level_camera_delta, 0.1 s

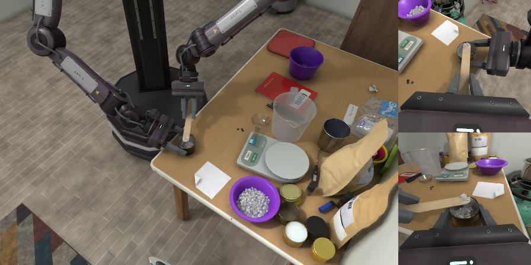R -43 891 644, 88 37 -29, -31 0 -95, 62. L -34 844 736, 1 79 -62, -99 9 10, 23. Camera 918, 0 79 62, 100 0 0

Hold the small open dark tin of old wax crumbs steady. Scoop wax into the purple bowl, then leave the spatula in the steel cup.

R500500500500500500494 L503493497500500500477
